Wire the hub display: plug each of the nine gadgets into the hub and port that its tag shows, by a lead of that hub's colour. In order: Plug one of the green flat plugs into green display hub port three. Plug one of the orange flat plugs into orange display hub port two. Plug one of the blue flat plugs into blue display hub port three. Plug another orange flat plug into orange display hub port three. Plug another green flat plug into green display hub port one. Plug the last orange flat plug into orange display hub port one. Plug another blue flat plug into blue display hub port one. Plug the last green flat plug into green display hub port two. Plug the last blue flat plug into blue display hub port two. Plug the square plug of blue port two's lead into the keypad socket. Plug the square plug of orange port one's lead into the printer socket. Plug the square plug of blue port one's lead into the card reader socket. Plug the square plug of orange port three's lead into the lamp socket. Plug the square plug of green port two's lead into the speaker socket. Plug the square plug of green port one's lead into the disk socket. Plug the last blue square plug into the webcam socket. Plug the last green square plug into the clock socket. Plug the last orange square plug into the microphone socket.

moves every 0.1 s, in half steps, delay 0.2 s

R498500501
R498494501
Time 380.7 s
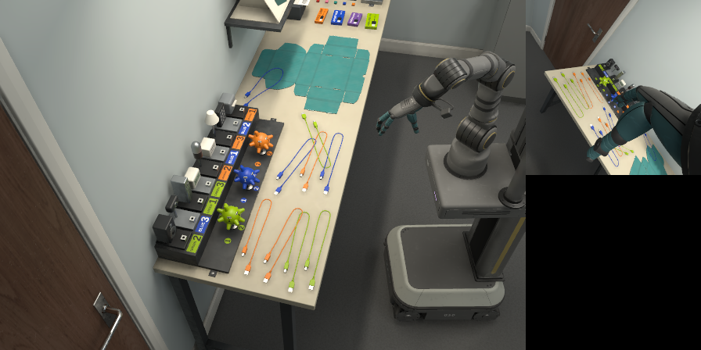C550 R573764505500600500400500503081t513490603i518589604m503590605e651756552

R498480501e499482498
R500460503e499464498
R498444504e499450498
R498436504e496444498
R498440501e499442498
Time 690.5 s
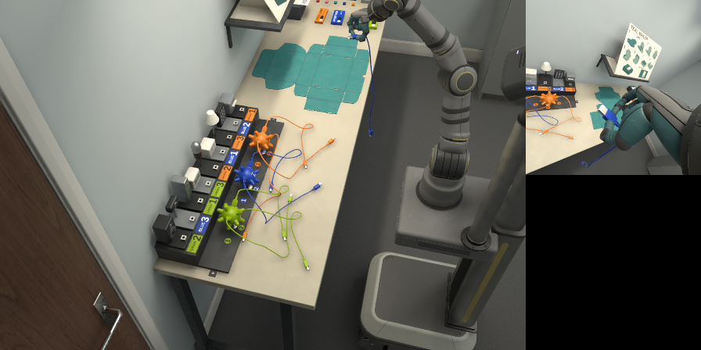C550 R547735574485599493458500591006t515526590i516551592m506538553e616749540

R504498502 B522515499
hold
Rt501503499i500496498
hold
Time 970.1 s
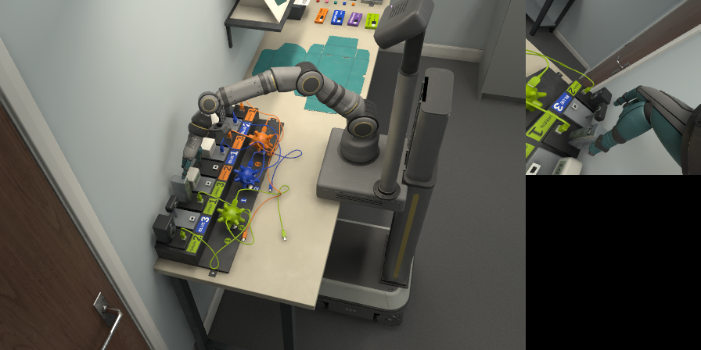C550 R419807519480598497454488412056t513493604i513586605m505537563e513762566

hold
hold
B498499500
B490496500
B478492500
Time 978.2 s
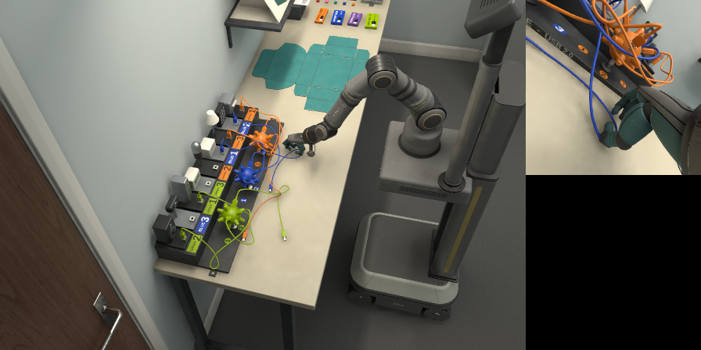C550 R501870588488599507417486554008t514524590i515553592m505536563e570760566

Rt500503500i500495500
Rt500503500i500495500
Rt501503501i501495500
Rt501504501i501495499
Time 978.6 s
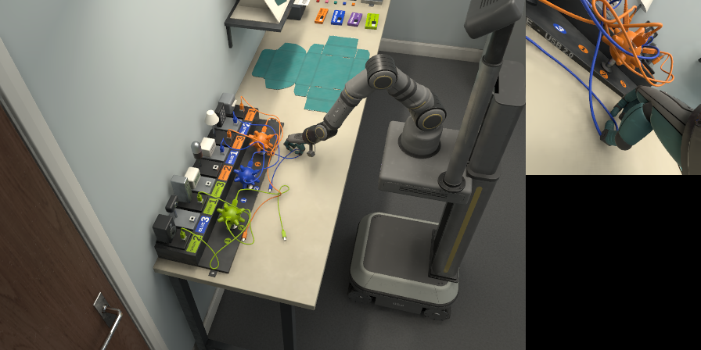C550 R501870588488599507417486554004t514526590i515548592m505536563e570761566

Ri501495499
Rt500504500i500495498
Rt500504500
Rt500501500i500499499
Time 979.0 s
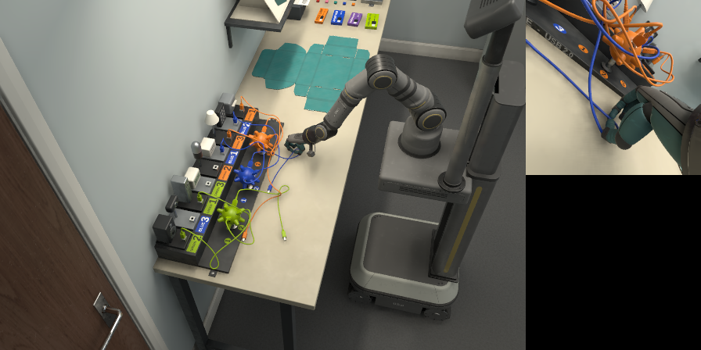C550 R501870588488599507417486554000t514529590i516542592m505536563e570761566

Rt501503499i501496498m500500498
Rt501505498i501495496m500500497
R500502503
R506492501500502500500i501495497m500500497
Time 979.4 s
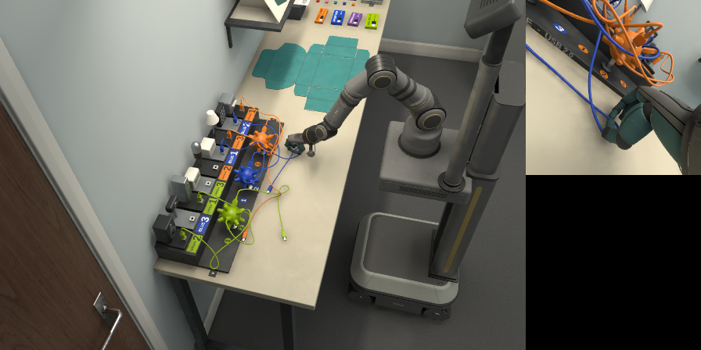C550 R501870588488599507417486554000t514529590i516542592m505536562e570761566

R513476498500508500500
R524452492500516500500m500500497
R532430486500522500500
R541420482500530500500m500500497
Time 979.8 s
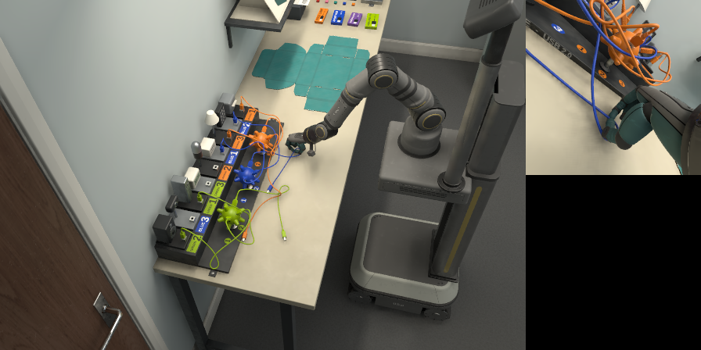C550 R502869588488599507418486556000t515529590i516542592m505537558e571760566

R545418477499534498500
R548420475498536497500m500500498
R550420474496538495500m500500498
R550422471496542495500
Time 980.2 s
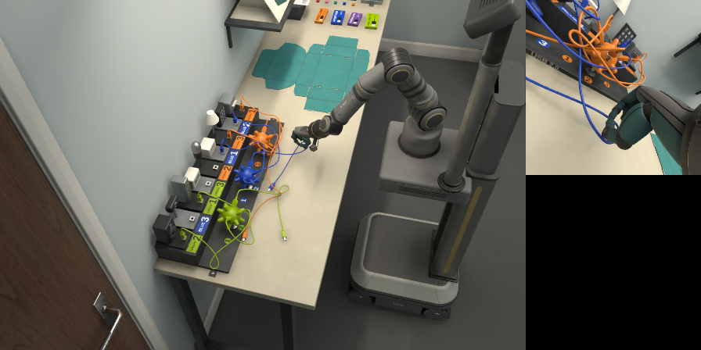C550 R508856585489599509428486568000t515529590i516542592m505537555e581753563

R552424467495544494500m500501498
R552430460494548495500
R551438455494550495500
R541452458494544495500
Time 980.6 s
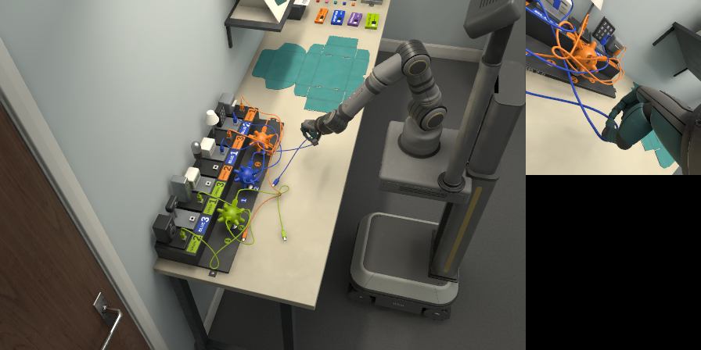C550 R516844580493599509444488582000t515529590i516542592m505537553e592747564

R531464468495536496500
R518478480
R509490491499512498500
R503496498
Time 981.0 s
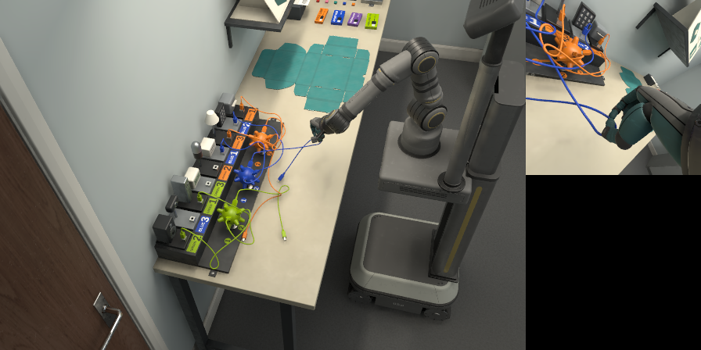C550 R523837573497600507464492593000t515529590i516541592m505538553e597746564

hold
hold
hold
hold
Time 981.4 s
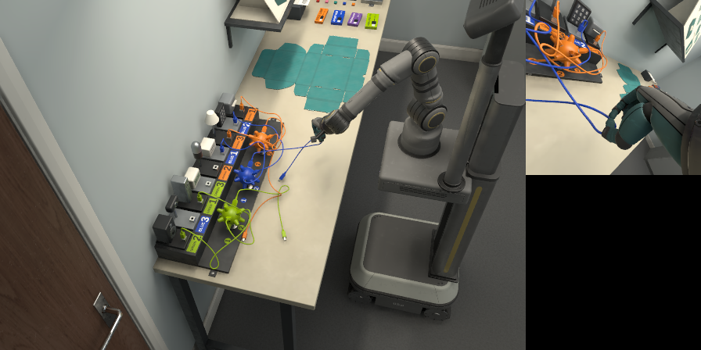C550 R523836573497600507467492594000t515529590i516541592m505538553e597746564

hold
hold
hold
hold
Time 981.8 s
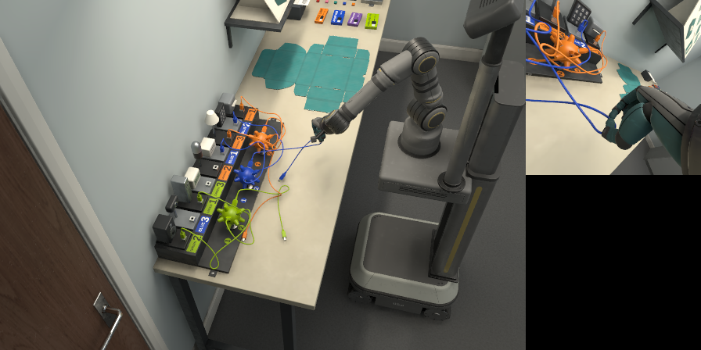C550 R523836573497600507467492594000t515529590i516541592m505538553e597746564

hold
hold
hold
hold
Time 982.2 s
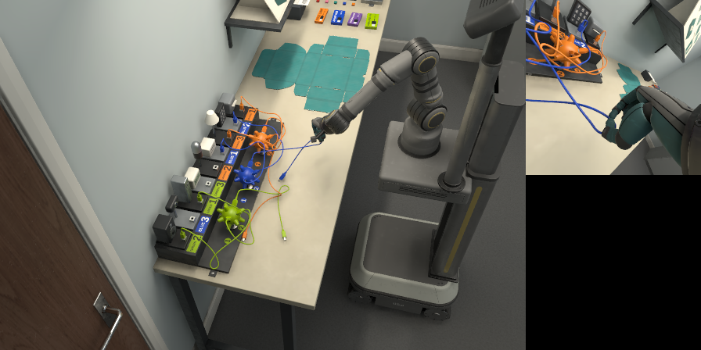C550 R523836573497600507467492594000t515529590i516541592m505538553e597746564

hold
R496490508497506500500
R495480516497514500500
R492464526494526499500
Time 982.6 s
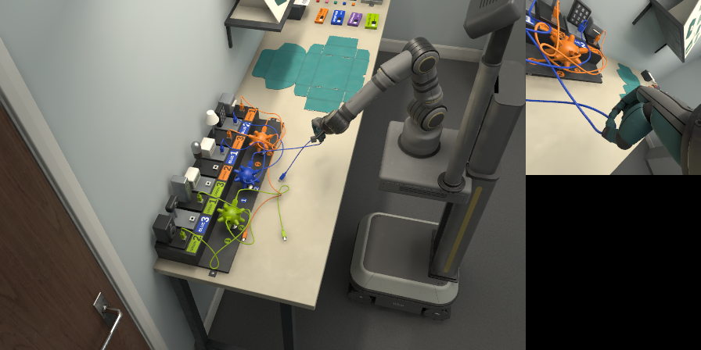C550 R523836573497600507467492594000t515529590i516541592m505538553e597746564

R489456533494538499500
R488456531493544497500
R488464528494548499500
R489472523494550499500
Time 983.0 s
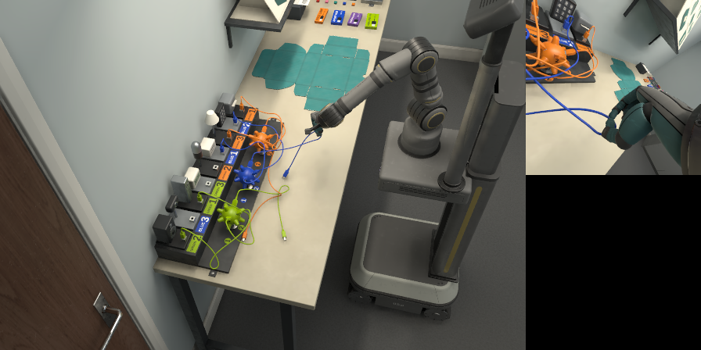C550 R522831576499600505481495598000t515529590i516541592m505538553e597746565

R491480519496552501500
R492484516496552501500
R493488515496550501500
R494490512497542500500
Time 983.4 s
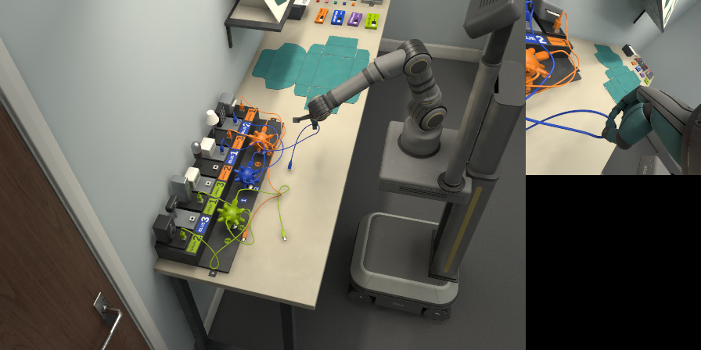C550 R520826579500600502508498600000t515529590i516541592m505538553e592747564

R496494508497532500500
R497496507
hold
hold
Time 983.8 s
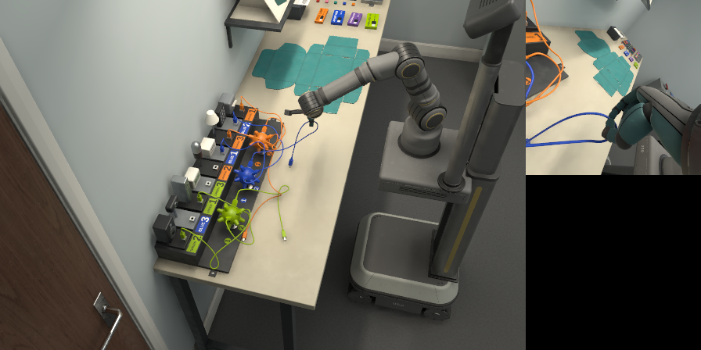C550 R520825581500600500530500595000t515529590i516541592m505538553e587749563

hold
hold
hold
R499490496496506498500
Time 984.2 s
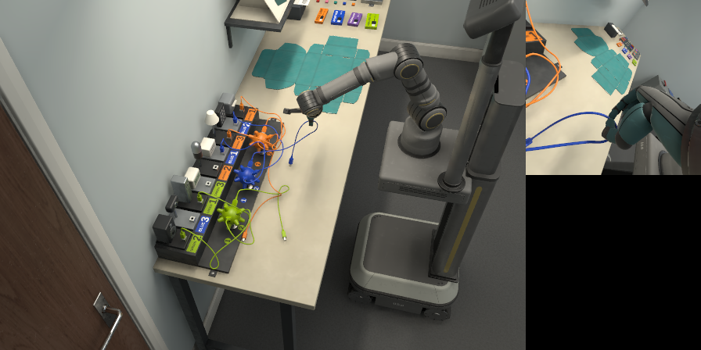C550 R520825581500600500532500595000t515529590i516541592m505538553e587750563

R498482487494510495500
R497468475487518489500
R496460464485524486500
R497458455480530482500
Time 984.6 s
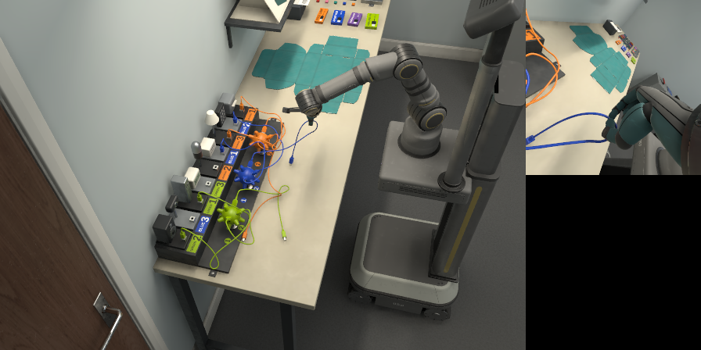C550 R519823580501600498535501594000t515529590i516541592m505538553e586750563

R499464451477534482500
R501472450474536482500
R502478452474536484500
R502484459478530486500
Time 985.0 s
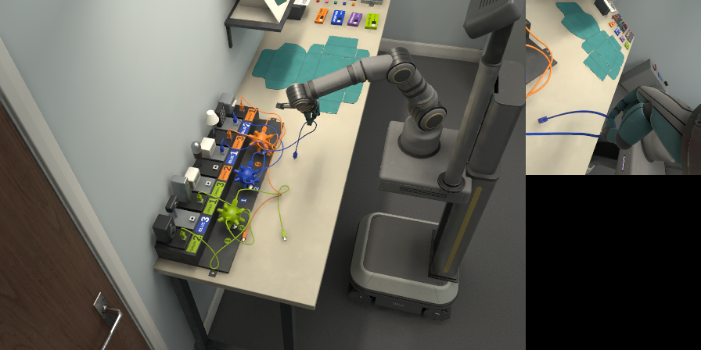C550 R519817572508599487550507586000t515529590i516541592m505538553e582752563

R502488469483522490500
R501492482488514494500
hold
hold
